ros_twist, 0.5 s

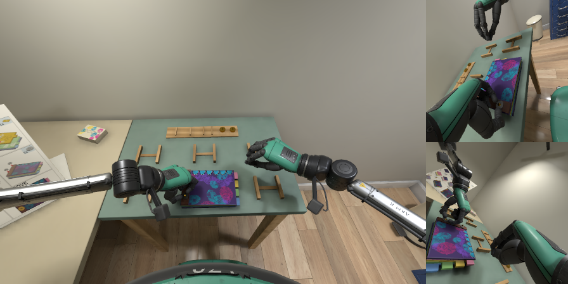R 400 -113 110, 34 54 -77, 40 66 64, 0, tips 15 41 124, 22 51 125, 4 50 125, -13 51 122, -27 53 109. L 329 88 31, -5 -3 -100, -67 74 2, 5, tips 17 -32 107, 19 -60 108, 7 -44 67, -10 -42 60, -22 -40 55. Base. Head 0 48. Camera 98 0 565, 64 0 -77, 0 -100 0

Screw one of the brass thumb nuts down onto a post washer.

right_twist: {linear: {x: 0.000, y: 0.000, z: 0.000}, angular: {x: 0.00, y: 0.00, z: 0.00}}
right_gripper: {position: 0.000}
right_thumb: {thumb_x: 0.000, thumb_y: 0.000, thumb_z: 0.000}
right_index: {index_x: 0.000, index_y: 0.000, index_z: 0.000}
right_middle: {middle_x: 0.000, middle_y: 0.000, middle_z: 0.000}
right_ring: {ring_x: 0.000, ring_y: 0.000, ring_z: 0.000}
right_little: {little_x: 0.000, little_y: 0.000, little_z: 0.000}
left_twist: {linear: {x: 0.000, y: -0.001, z: 0.057}, angular: {x: 0.00, y: 0.00, z: 0.00}}
left_gripper: {position: 0.020}
left_thumb: {thumb_x: -0.002, thumb_y: 0.017, thumb_z: 0.002}
left_index: {index_x: -0.004, index_y: -0.019, index_z: 0.000}
left_middle: {middle_x: 0.000, middle_y: 0.000, middle_z: 0.010}
left_ring: {ring_x: 0.000, ring_y: 0.002, ring_z: 0.012}
left_little: {little_x: 0.000, little_y: 0.000, little_z: 0.004}
cmd_vel: {linear: {x: 0.000, y: 0.000}, angular: {z: 0.000}}
head: {pan: 0.00, tilt: 0.00}
